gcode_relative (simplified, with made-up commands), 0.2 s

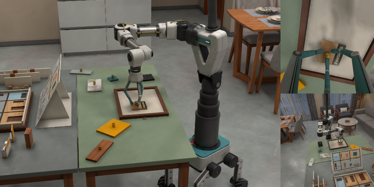R 522 -101 25, 0 0 -100, -70 71 0, 29, tips 0 -22 199, 18 11 199, -18 11 199. Base. Camera 1817 1578 1121, -56 -71 -44, -78 62 -1

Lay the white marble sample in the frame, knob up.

G91 G1 X-0.2 Y-0.1 Z2.1 A0.0 B0.0 C0.0 S34.3
M100 (thumb) 0.0 -0.2 1.0
M100 (index) 0.6 0.7 1.0
